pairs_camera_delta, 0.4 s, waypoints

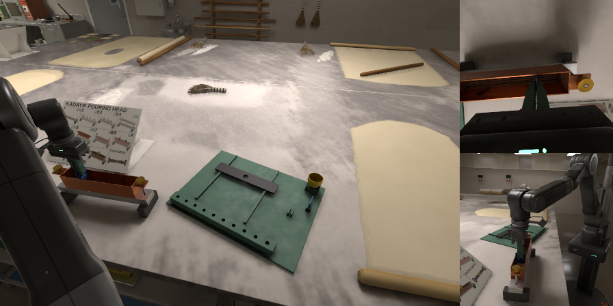R -525 62 795, 0 79 61, -98 -12 15, 3. Base. Camera 677, 0 -79 -61

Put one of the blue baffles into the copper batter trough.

position x=+0 y=+22 z=+17 rotation rx=+0.0 ry=+0.0 rz=-0.1 grip=-3 | base forward=+0 left=+0 turn_left=+0.0
